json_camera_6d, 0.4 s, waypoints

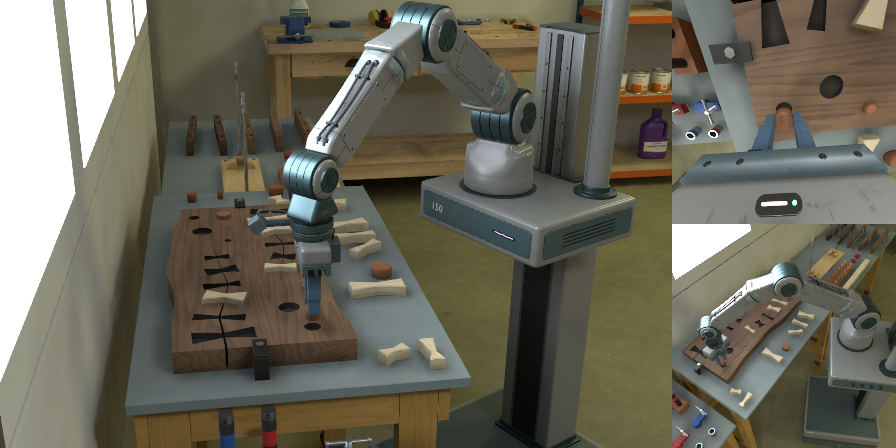R -39 131 1423, 0 93 38, -15 -37 92, 26. Base. Camera 723, 0 -93 -36
{"arm": {"position": [-0.039, 0.131, 1.423], "rotation": [-0.988, 0.058, -0.143, -0.154, -0.371, 0.916], "gripper": 0.026}, "base": [0.000, 0.000, 0.000]}

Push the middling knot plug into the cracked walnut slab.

{"arm": {"position": [-0.040, 0.146, 1.430], "rotation": [-0.989, 0.059, -0.137, -0.149, -0.362, 0.920], "gripper": 0.000}, "base": [0.000, 0.000, 0.000]}
